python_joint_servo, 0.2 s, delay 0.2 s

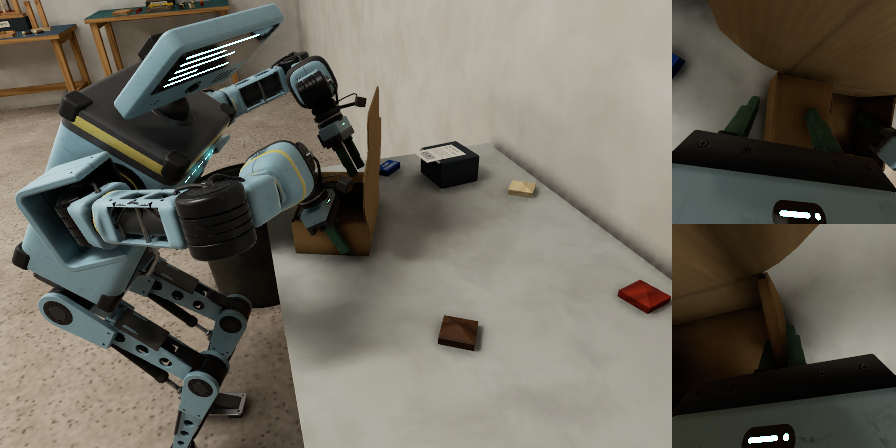R joints 141 30 -102 120 72 -81 95, 516 -96 823, 44 -2 -90, -4 -100 0, 9. L joints 141 47 -90 123 80 -74 74, 524 139 899, 45 -22 -86, -13 -98 18, 66. Torso joints 255. Base. Camera 647 -956 1396, -14 85 -51, 99 12 -7
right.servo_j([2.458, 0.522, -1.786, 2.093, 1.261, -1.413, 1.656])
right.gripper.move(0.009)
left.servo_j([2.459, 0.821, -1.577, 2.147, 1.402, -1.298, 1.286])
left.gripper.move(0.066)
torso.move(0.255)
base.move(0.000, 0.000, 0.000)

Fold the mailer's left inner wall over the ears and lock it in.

right.servo_j([2.450, 0.518, -1.801, 2.108, 1.215, -1.408, 1.684])
right.gripper.move(0.000)
left.servo_j([2.411, 0.739, -1.622, 2.141, 1.331, -1.332, 1.374])
left.gripper.move(0.055)
